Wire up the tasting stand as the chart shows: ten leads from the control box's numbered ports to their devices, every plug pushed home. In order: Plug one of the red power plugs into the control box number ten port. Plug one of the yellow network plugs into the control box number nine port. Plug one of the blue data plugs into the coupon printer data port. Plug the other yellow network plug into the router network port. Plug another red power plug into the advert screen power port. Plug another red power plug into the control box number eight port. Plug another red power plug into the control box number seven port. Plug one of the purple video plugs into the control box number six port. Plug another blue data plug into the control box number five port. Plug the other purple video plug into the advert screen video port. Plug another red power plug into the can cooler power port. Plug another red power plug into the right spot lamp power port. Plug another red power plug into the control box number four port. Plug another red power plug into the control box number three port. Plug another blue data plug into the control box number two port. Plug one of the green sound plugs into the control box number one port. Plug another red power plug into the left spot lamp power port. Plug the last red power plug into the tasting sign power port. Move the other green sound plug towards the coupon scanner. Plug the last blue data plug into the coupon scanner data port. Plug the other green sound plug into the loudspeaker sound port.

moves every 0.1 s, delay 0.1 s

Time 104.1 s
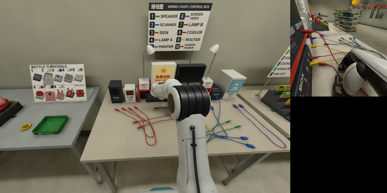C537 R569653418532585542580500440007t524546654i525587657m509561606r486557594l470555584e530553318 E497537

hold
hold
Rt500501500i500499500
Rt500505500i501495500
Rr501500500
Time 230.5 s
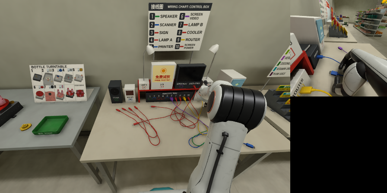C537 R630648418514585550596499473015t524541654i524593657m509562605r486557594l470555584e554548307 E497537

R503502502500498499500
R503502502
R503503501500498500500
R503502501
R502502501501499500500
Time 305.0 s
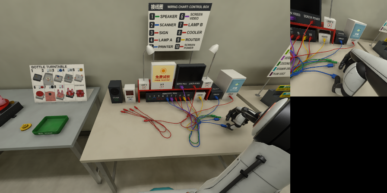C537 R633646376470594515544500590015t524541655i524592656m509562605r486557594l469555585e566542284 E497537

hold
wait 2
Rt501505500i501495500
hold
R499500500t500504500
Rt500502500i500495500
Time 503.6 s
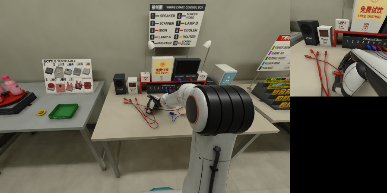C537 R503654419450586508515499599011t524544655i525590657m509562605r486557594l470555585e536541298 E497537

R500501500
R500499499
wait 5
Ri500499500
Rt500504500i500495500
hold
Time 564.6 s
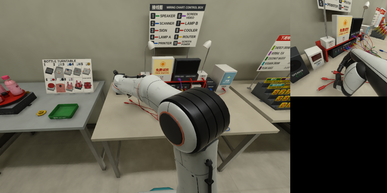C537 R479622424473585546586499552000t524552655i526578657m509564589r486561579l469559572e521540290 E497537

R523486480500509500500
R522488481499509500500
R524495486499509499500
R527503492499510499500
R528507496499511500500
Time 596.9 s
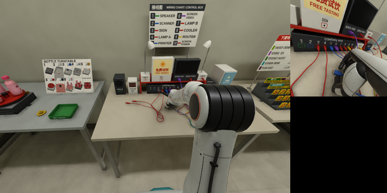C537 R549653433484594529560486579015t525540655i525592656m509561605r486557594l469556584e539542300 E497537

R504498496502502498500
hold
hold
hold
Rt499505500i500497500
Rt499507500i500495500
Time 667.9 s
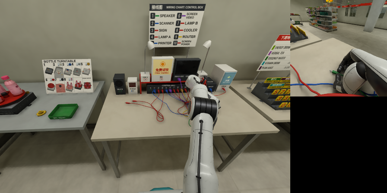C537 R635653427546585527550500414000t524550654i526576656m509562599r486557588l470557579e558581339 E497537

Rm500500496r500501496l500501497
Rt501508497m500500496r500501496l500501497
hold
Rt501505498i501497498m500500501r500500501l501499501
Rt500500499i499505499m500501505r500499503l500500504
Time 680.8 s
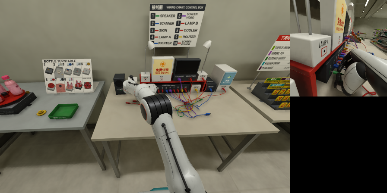C537 R513644463516582556597476507000t523553655i526578657m510564589r486561579l469559572e509571330 E497537

R501499495t503512495i502488494
R502499490t503511495i502489494
R502500490t502509496i502491495m500500499
R501499495
hold
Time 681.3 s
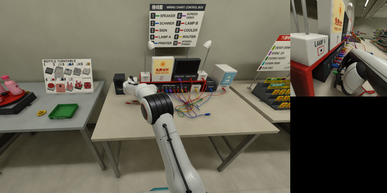C537 R513644460516581556597476507000t524553655i526578657m510564589r486561579l469559572e510568328 E497537

hold
Rt501507497i501493496
Rt501504498i500495498m500500501
Rm500500502r500500501l501499501
Rm500500503l501499502
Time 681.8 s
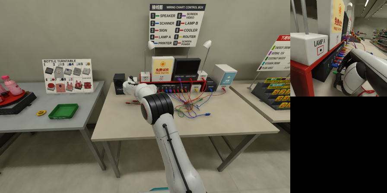C537 R513644460516582556597476507000t524553655i526578658m510564589r486561579l469559572e510568328 E497537

Rt501505498i501495497r500500502
R501500501500502500500t501507497i501493496
R502501502500504500500m500500499r499500499l500500499
R501501503500504500500l500501499
R501499504m500500498r500501498
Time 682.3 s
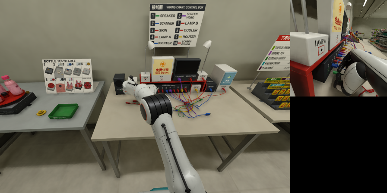C537 R513645460518582555597476505000t524553655i526578657m510564591r486560581l469559574e509570330 E497537

R501499504
R501499504r500501499
R501499504
R501499503
R501499502t502508497
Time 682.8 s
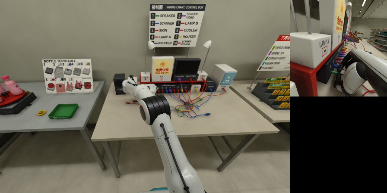C537 R513645463519582555597476503000t523553655i526578657m510564589r486561580l469559573e508574332 E497537

Rt502509496i502491495
Rt502511495i502490494
Rt502512495i502489494
Rt503514494i503487493
Rt503515493i503486492
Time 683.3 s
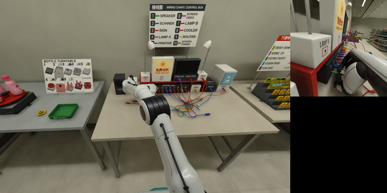C537 R513645463519582555597476502000t523553655i526578657m510564589r486561580l469559573e508574332 E497537

R500498503t504522488i504479487
R499497506500502500500t504524486i504477484
R498496509500503500500
R498496510500502501500
R499496511501501501500
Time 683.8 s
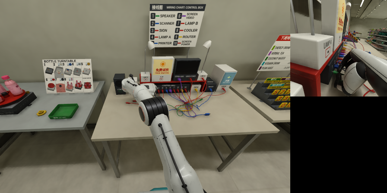C537 R513644465521582554597476499000t522554655i526578658m510564589r486561580l469559573e507577334 E497537

R500497513
R500497511
hold
hold
R501499502500499500500
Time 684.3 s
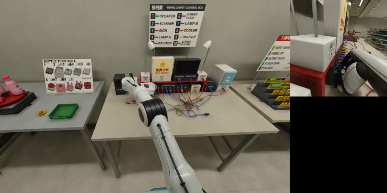C537 R512644467521582554597477498000t520554654i526578658m510564589r486561580l469559573e507581337 E497537

R501499499499500500500t507519490i504480487m499500502r500499501l501499501
R501499499t505507496i501494494m499499508r500497506l501499502
Rt504495500i499506498m499498512r500497511l502496507
Rt503491501i498510499m500501509r500498507l501498507
Rt503490501i499510500m500500508
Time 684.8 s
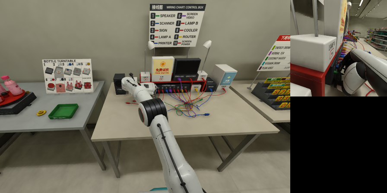C537 R512644466521582553597477498000t524552654i526581655m509562599r486558588l470556578e507581336 E497537

Rt501494501i499508501m500499505r500500503l500500502
Rt500499500m500499504l500500502
Rr500500503l500500502
Rr500500502l500500503
R501498498t500502500i500499501r500499502l501499503
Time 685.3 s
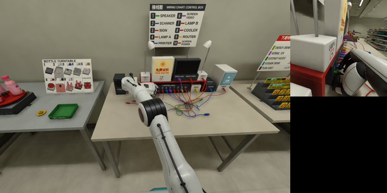C537 R512644466521582553597477498010t525545655i525590656m509562605r486558592l469556582e507581336 E497537

R500493493501500500500t500503499i500499499m500500499r500499501l501499501
R500488487501500501500t501508497i501493497m500500496r500500497l501500498
R502485482500498507500t501513494i502488494m500499495r500500496l501500496
R506487479499496513500t501513495i502488495m500500495r500500496l501501496
R508487478499496515500t499495502i499502502m500500504r500500503l500500502
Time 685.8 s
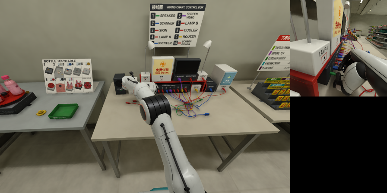C537 R512639461514583554599483500000t525556651i526581652m509561601r486557590l470556581e508572331 E497537

R505487477498495515500t499488505i498508505m500500503r500500503l500500503
R496487478497494510500m500500503r500500503
R486488480496493505500m500501502r500500501l500500501
R484490484493488505500l500500501
R487492488490483507500
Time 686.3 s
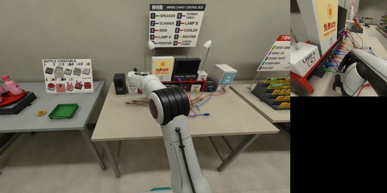C537 R509635450494585552599501510007t524546655i525587656m509561604r486557593l470556584e516555317 E497537

R489492490490479508500
R488494490492478509500
R487495491494477509500
R486497492496477508500
R484498493498477507500
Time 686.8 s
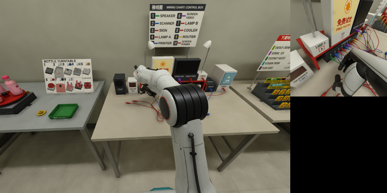C537 R500633444467589530588518544008t524546655i525587657m509562605r486557594l470556585e523548310 E497537

R483500494500477506500
R483503496503477506500
R483506497505478505500
R482507498507480504500
R482508499508481503500
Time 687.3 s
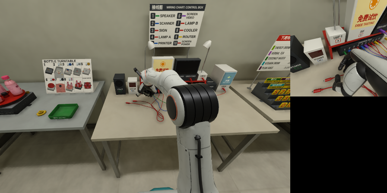C537 R488635440449585511556524579008t525546655i525587657m509562605r486557594l470556585e527546307 E497537

R483510499509483501500
R483512499510485500500
R484514499511487499500
R487517499510489497500
R490521499509491496500
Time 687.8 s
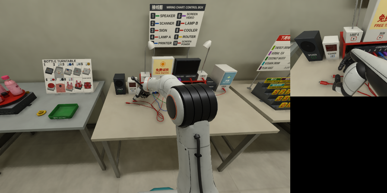C537 R478641439447584509530508595008t525546655i525587657m509562605r486557594l470556585e527547308 E497537

R493523500507493496500
R497515500504497497500
hold
R500499499
hold
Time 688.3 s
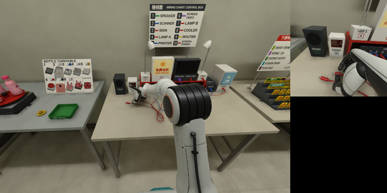C537 R475649440450586512522499598008t525546655i525587657m509562605r486557594l470556585e526548311 E497537

hold
hold
R501500500500499500500
R503501501499497500500
R504501502499497500500
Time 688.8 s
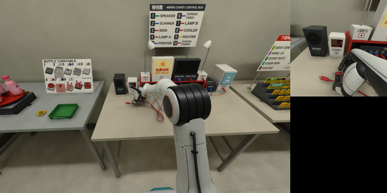C537 R475649440450586511521499598008t525546655i525587657m509562605r486557594l470556585e526549311 E497537

R504501503500497501500
R503501503500496501500
R503501504500496500500
R502501503
R502502501
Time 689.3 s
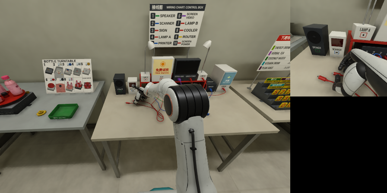C537 R477651442450586507514500599008t525546655i525587657m509562605r486557594l470556585e527551314 E497537

R502503499
R501504499
R501504499
R500504499
R501504500
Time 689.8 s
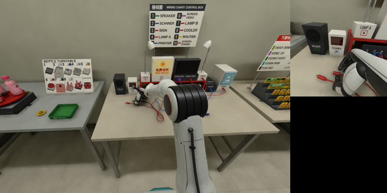C537 R477653442449586507514500599008t525546655i525587657m509562605r486557594l470556585e527551315 E497537

R501504500
hold
R500499499
hold
Rt499501500
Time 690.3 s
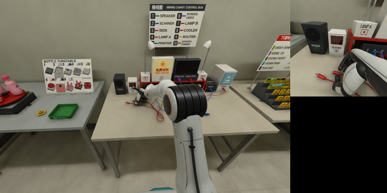C537 R477654442449586507514500599007t525546654i525587656m509562605r486557594l470556585e527552316 E497537

hold
R501499499
hold
hold
Ri500500501
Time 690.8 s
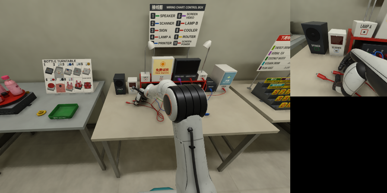C537 R477654442449586507514500599007t525547654i525587656m509562605r486557594l470556585e527552316 E497537

Rt500504500i501495500
hold
R500500499t500504500i501495500
Rt499503500i500495500
R500499499500499500500i500495500
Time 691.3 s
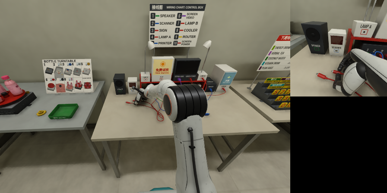C537 R477654442449586507514500599001t525550654i526583657m509562605r486557594l470556585e527552316 E497537

Rt500498500i500499500
R501500500t500502499i500496498m500500499r500500499l500500499
Rt501506498i501493497m500499495r500500496l501500496
Rt500508497i501492496
Rm500500495r500500496l501501496
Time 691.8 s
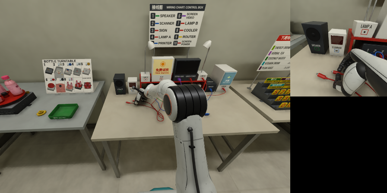C537 R477654442449586507513500599000t525551654i526579656m509562604r486557592l470556583e527552316 E497537

Rt500508497m500500495r500500496l501501496
Rr500500496
Rm500500496r500501496l500501497
Rm500500496r500501496l500501497
hold
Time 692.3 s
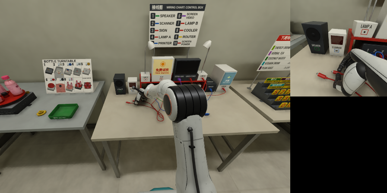C537 R477654442449586507513500599000t525552654i526578656m510562595r486557585l470557577e527552316 E497537

Rm500500496r499501496l500501497
hold
Ri501493497m500501497r499502498l500501498
hold
Rm500502498r500502499l500501499
hold
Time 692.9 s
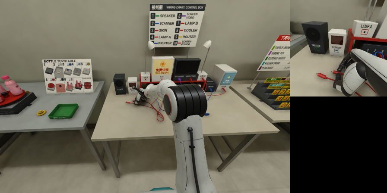C537 R477654442449586507513500599000t525552654i526578656m510562590r486559580l469559573e527552316 E497537

R502494499501500501500r500502499
R504484498501501501500
R505476498500502502500t501506498i501495498
R506475498497503503500t501505498
R507477499493504504500
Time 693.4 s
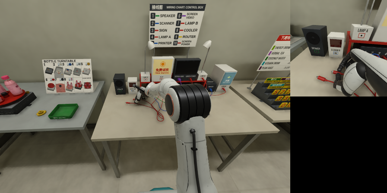C537 R478649441448585508515500599000t524552655i526579657m510564589r486561580l469560572e528550313 E497537

R508478499491504504500
R510479498490505503500
R510480498490507502500t501506497i501494497
R510480498490509500500t501507497i501493496
R510481498490509499500t501508497
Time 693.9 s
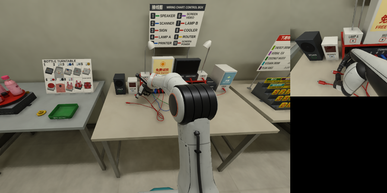C537 R482637440443582501525517595000t524552655i526579657m510564589r486561580l469560572e529548311 E497537

R511481497491511497500
R512482497492513496500
R511482497493514495500
R512482498493515494500
R512483498495516494500
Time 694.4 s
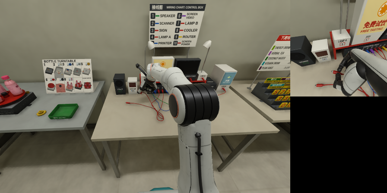C537 R489628440447585501548529583000t525552655i526579657m510564589r486561580l469560572e529547309 E497537

R511484499496517493500
R510486500497517493500
R509487502499517493500
R508490505500518493500
R506493508501518493500
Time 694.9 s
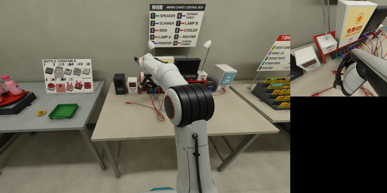C537 R497620441458590513575526560000t524552655i526579657m510564589r486561580l469560572e525547309 E497537

R505496510503517493500
R503498511505517493500
R501498512506517493500
R500499512507517493500
R500500512507516494500
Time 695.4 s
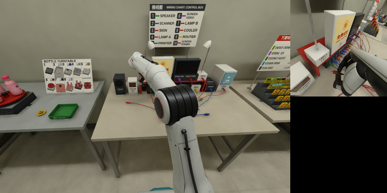C537 R500617448476592531594513533000t524552655i526579657m510564589r486561580l469560572e519553315 E497537

R499501512508515494500
R498501514509514495500
R498501515510513496500
R499501512508509497500
R499501506504504498500
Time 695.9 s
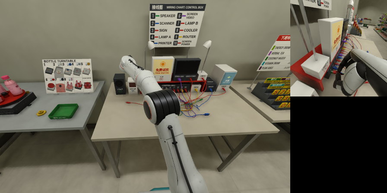C537 R501616456496587550600501506000t524552655i526579657m510564589r486561580l469560572e511562323 E497537

hold
Rt500505498i501495498
Rt500503498i501497498m500500501
Rm500500502r500500501l501499501
Rm500499503r500499502l501499502
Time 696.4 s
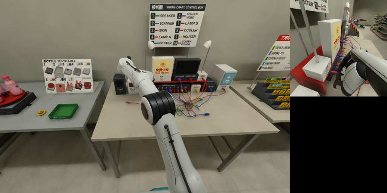C537 R501616458500585553600499502000t524552655i526579657m510564589r486561580l469560572e510565325 E497537

Ri500496499
hold
hold
hold
hold
